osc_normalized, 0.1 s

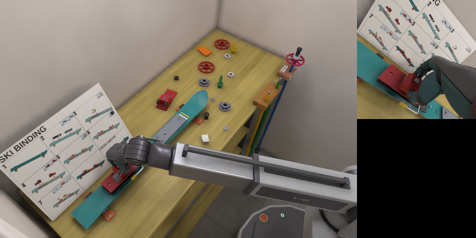R 824 126 107, -1 -2 -100, 95 -31 -1, 37, tips 15 18 122, 24 71 123, 7 71 123, -8 29 64, -17 31 56. Base. Camera 456 515 1019, 21 -58 -79, -94 -35 0

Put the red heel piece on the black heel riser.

[-0.003, -0.001, -0.012, 0.000, 0.000, 0.000, 0.51, 0.000, 0.000, 0.000, 0.000, 0.000, 0.000, 0.000, 0.000, 0.000, 0.000, 0.000, 0.000, 0.000, 0.000, 0.000, 0.000, 0.000, 0.000]
